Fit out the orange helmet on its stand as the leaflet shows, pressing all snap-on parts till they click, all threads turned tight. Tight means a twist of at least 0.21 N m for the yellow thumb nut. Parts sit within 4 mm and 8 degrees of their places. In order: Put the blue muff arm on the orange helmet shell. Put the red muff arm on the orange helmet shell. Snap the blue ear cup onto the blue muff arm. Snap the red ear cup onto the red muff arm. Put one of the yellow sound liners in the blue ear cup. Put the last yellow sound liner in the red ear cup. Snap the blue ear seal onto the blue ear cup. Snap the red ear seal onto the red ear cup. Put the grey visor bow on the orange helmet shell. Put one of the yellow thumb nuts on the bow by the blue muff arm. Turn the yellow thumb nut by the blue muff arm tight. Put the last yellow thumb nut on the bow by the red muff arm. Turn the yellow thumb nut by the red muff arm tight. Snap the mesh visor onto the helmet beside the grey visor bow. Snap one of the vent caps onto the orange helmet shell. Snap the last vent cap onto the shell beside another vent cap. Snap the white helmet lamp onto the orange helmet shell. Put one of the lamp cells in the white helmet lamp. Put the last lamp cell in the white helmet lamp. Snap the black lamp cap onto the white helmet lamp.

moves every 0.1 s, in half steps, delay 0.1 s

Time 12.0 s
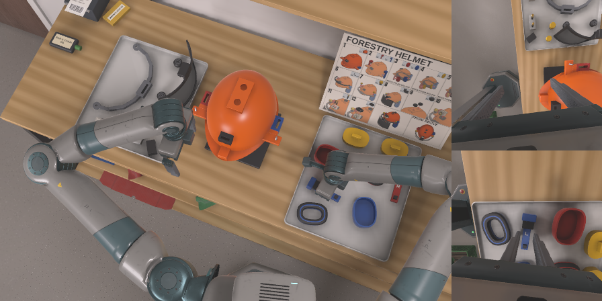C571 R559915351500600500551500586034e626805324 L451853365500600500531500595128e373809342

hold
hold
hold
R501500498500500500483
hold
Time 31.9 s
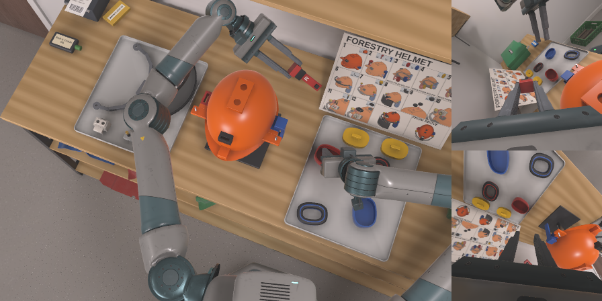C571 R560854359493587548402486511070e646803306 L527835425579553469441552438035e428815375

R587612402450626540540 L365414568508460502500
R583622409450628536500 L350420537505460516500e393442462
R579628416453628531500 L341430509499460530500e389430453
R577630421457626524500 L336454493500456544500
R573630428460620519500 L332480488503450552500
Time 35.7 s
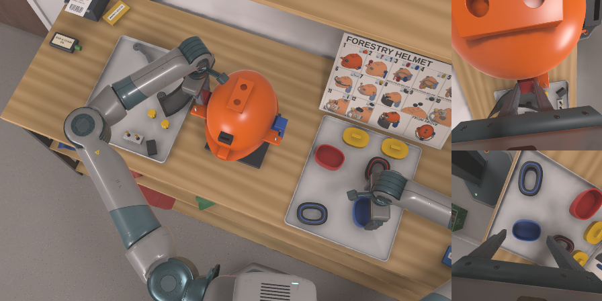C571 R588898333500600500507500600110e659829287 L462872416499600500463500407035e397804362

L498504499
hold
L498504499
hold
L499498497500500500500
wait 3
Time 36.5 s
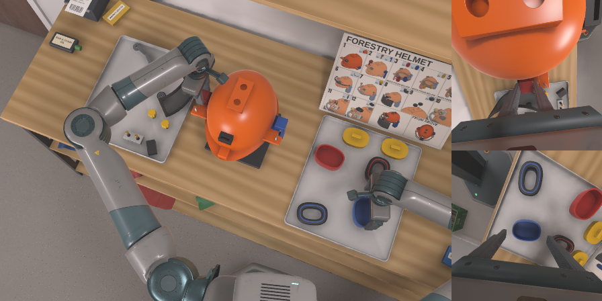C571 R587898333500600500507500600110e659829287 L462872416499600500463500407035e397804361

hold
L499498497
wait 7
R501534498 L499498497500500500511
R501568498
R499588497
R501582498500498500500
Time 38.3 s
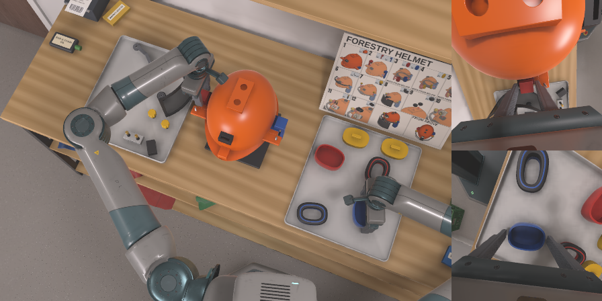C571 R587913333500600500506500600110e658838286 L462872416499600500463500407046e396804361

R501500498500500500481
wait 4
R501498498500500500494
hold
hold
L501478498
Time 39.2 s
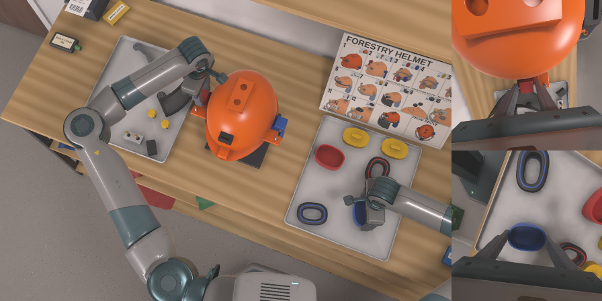C571 R588913333500600500506500600095e658838286 L462872416499600500463500407046e396804361

L498458499504504500500
L486442504521524491500
L468438507542546482500
L449434505562570480500
L435426502575584485504
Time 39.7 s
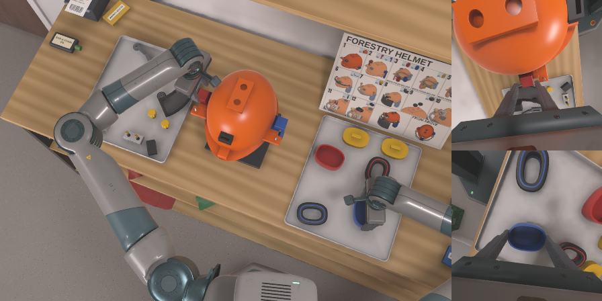C571 R588913333500600500506500600095e658838286 L458863417507598516446518418046e386803354

L423420498583590499500
R498498499 L412416494588592515500
L398416493588588536500
L384418494589584555500
L372422499582576574500
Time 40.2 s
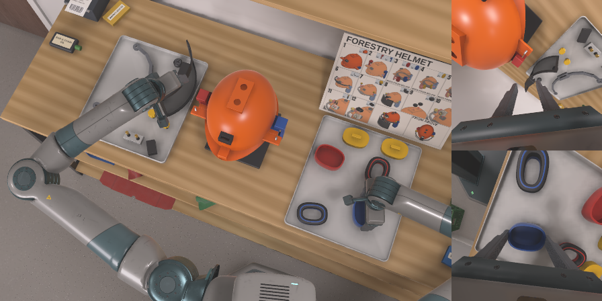C571 R587913333500600500506500600095e658838286 L441847417521578559409538482050e361810325

L362426505575566591500
L355428508567554605500
L355428512559546616500
L358426516551538625500
Re499500502 L364420517543532632500e484516452
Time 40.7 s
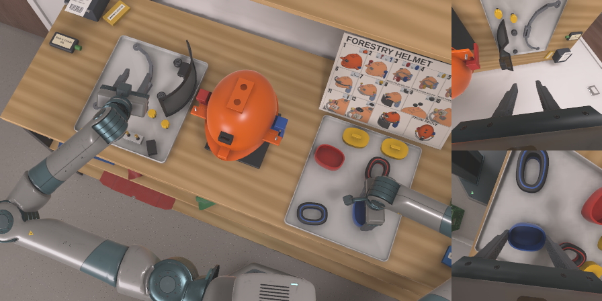C571 R587913333500600500506500600095e658838286 L413834419503554584408469523050e351814304

L376412520535524637500
L392402520530520641500
L419390521527516644500
L447378521524512645500
L485366519524510645500
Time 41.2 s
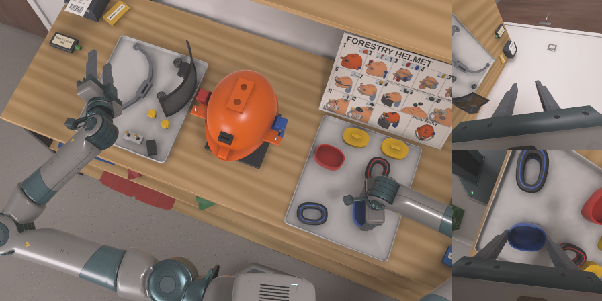C571 R587913333500600500506500600095e658838287 L393815423478526594476405521050e350815300

L519358515523508642500
L556354511525508638500
L587358505525506634500
L615366500527504628500
L636380494529502620500
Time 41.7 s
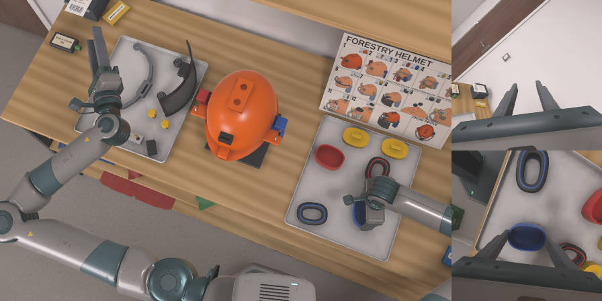C571 R587913333500600500506500600095e658838287 L402789426477489597563423506050e353813309

Re499500502 L655394486532502614500e537486581
L658414481532502603500
L620440483524500576500
L572466486
hold
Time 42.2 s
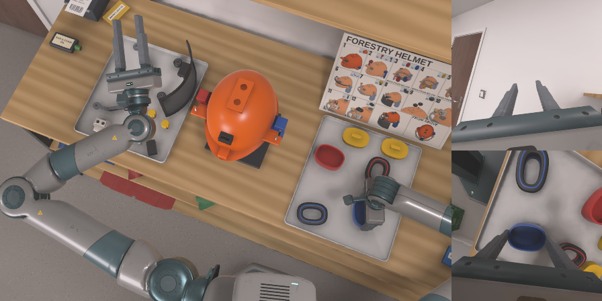C571 R587913333500600500506500600095e658838287 L428773425492463593596474498050e359811322

hold
hold
hold
L557490489509500528500
L612484481518500554500
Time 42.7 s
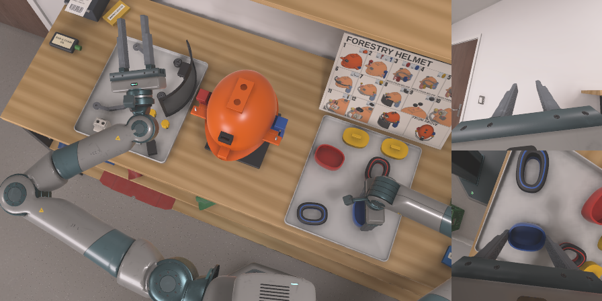C571 R587913333500600500506500600095e658838287 L430773424494461592598478497050e359811323

L661490471525500574500
L680502466529500578500e555494582
L683522461530500577500e563494584
L680538457529502571500e564498582
L672556455526502568500e572502580
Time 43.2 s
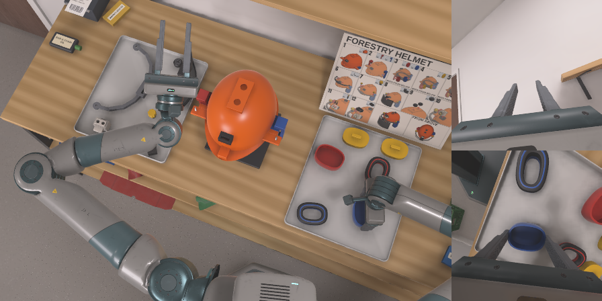C571 R587913333500600500506500600095e658838287 L462774419517449584596528498050e369810338

L668572455525504562500e573510578
L660590453520504557500e575516575
R501498498e497502501 L652600450519506552500e577522571
Re500500500 L641612449516506548500e575530566
L632618446516506546500e577532562
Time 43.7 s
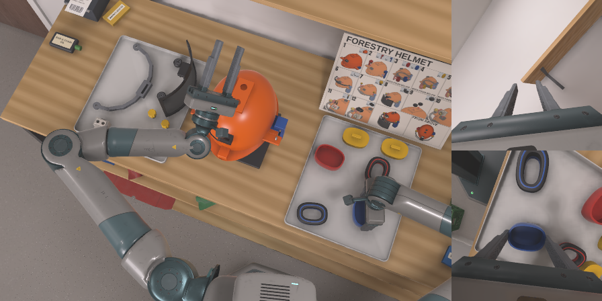C571 R587913333500600500506500600095e658838287 L493791411538449577578562503050e383813353

L622628443512508544500
L615632439510508540500
L608638435507510536500
L601642431505510535500e578560542
L592644426504510534500e578558537
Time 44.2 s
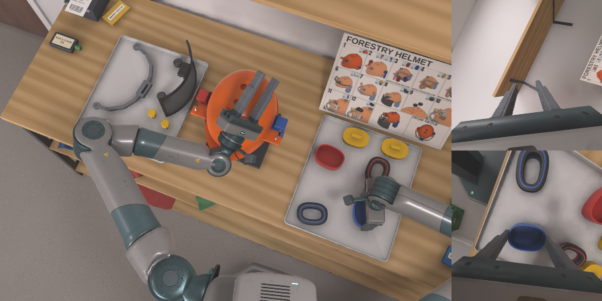C571 R587913333500600500506500600095e658838286 L516818400555457571559581504050e398822363

R499494497 L586644420503510531500e575562533
R499474497 L578646415501512531500e576568524
R497448501501498498500 L573646411500512528500e573574521
R482422511498486495500 L565646406500512528500e573578514
R463406525495470488500 L559646400499514527500e569580507
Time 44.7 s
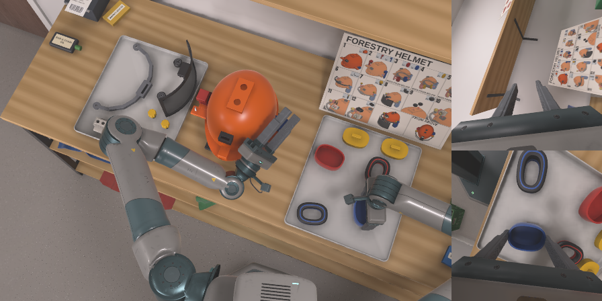C571 R587908333501600500504500600095e658835288 L532846385567468567542591501050e413836368

R437396547490450481500 L553644394497514526500e566584501
R412394565486434476500 L546640390496514523500e565586495
R393404580482428476500e365414665 L540632389494514522500
R385418582481432480500e354402652 L532622390495514520500
R392434577485450487500e365420621 L528612394496514519500
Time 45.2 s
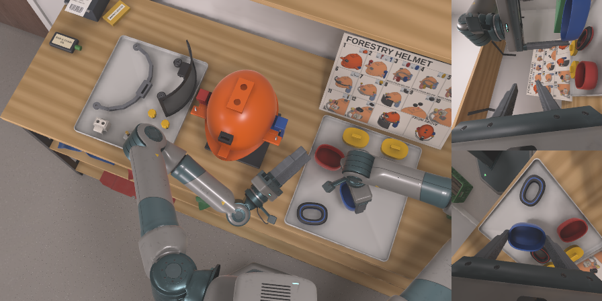C571 R571889345515599494466511593095e638820315 L541873364577481561527596496050e425853367

R409448563e393442584 L523598403496512516500
R440466542497486498500 L516570426498508512500
R468482521 L511538456498506508500
hold
L502504492
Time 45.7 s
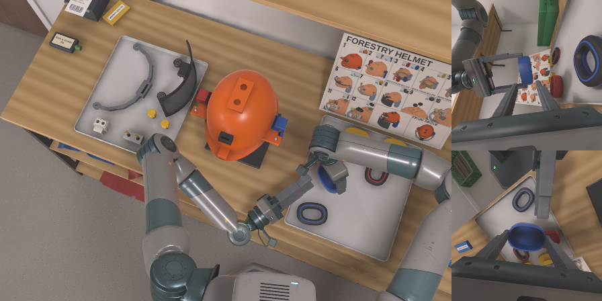C571 R559883354519598492454516587095e624813325 L544886352581488557519598493050e431862365

hold
hold
L526496515
L551494531499502497500
L576490545
L582490551
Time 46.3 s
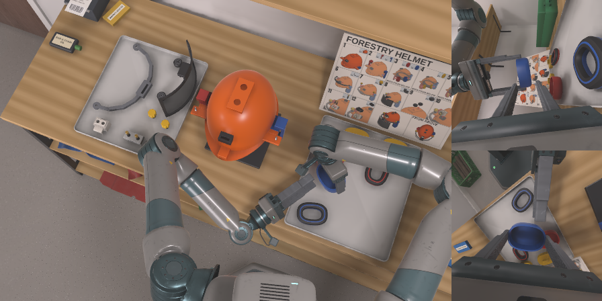C571 R559883354519598493454516587095e624813325 L548886354582488556520598492050e434861366

L580486550e560474520
L569488544
L550490530
L530494517
hold
